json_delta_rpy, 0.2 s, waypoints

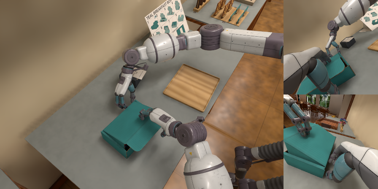R 840 -114 57, -26 16 -95, 51 86 1, 31, tips 21 33 153, 30 84 154, 5 83 154. L 685 32 125, 26 -16 -95, -81 50 -30, 100, tips 21 2 154, 30 -118 155, 6 -118 154. Base. Camera 663 499 942, 11 -61 -79, -98 -18 1

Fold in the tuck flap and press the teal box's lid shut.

{"right": {"position": {"x": 5.0, "y": 1.9, "z": 1.7}, "rotation": {"roll": 0.0, "pitch": 0.0, "yaw": 1.0}, "thumb": {"thumb_x": 0.1, "thumb_y": 0.0, "thumb_z": 0.1}, "index": {"index_x": 0.0, "index_y": -0.8, "index_z": 0.0}}, "left": {"position": {"x": 7.0, "y": -4.0, "z": -1.3}, "rotation": {"roll": 1.3, "pitch": 2.6, "yaw": 0.5}, "thumb": {"thumb_x": -0.3, "thumb_y": -0.5, "thumb_z": 0.0}, "index": {"index_x": -1.0, "index_y": 1.0, "index_z": 0.0}, "middle": {"middle_x": 0.0, "middle_y": 0.1, "middle_z": 0.0}}, "base": {"forward": 0.0, "left": -0.1, "turn_left": 0.0}}
